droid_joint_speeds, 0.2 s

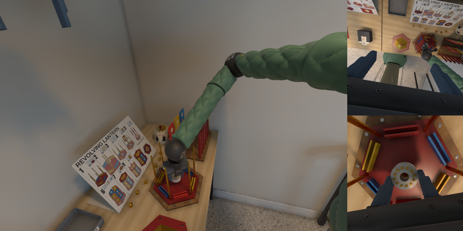R joints 77 57 -116 117 52 -67 121, 611 -322 66, 14 -14 -98, -74 -67 0, 49. L joints 120 20 -93 89 -62 97 -110, 738 -65 746, 0 0 -100, 0 -100 0, 110. Torso joints 870. Base. Camera 350 162 710, 39 -79 -48, -92 -39 -9

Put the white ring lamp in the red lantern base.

[-0.03, -0.01, 0.00, -0.03, -0.02, 0.02, 0.00, 0.63, 0.00, 0.00, 0.00, 0.00, 0.00, 0.00, 0.00, 0.00, 0.000, 0.000, 0.000, 0.00]
